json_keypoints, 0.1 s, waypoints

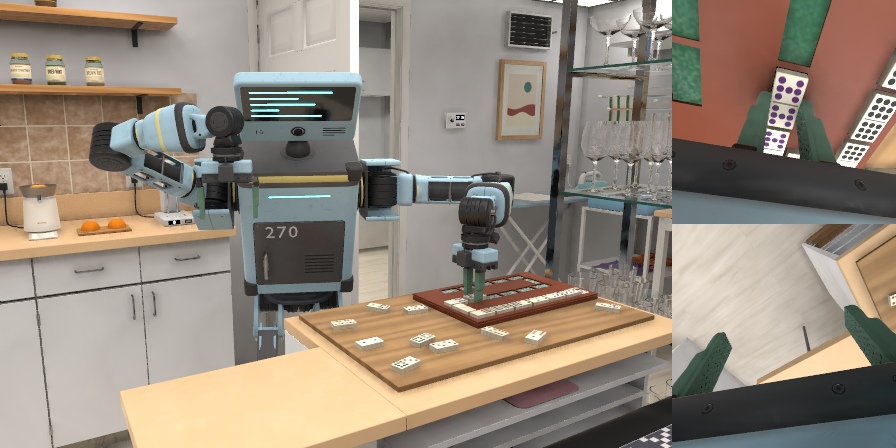R 396 -172 263, 0 0 -100, 0 100 0, 110. L 400 419 44, 1 0 -100, 92 40 1, 26. Base. Camera 1668 -57 470, -98 10 -18, 11 99 -1
{"right": {"points": [396.2, -172.5, 382.8, 396.3, -237.4, 262.7, 396.3, -107.4, 262.8]}, "left": {"points": [399.2, 419.2, 164.1, 421.5, 428.5, 44.4, 379.5, 410.4, 43.9]}, "base": [0.0, 0.0, 0.000]}

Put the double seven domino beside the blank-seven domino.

{"right": {"points": [396.2, -172.6, 382.8, 396.3, -237.5, 262.7, 396.3, -107.5, 262.8]}, "left": {"points": [399.4, 419.7, 160.5, 426.0, 430.5, 40.7, 374.9, 408.2, 40.3]}, "base": [0.0, 0.2, 0.000]}
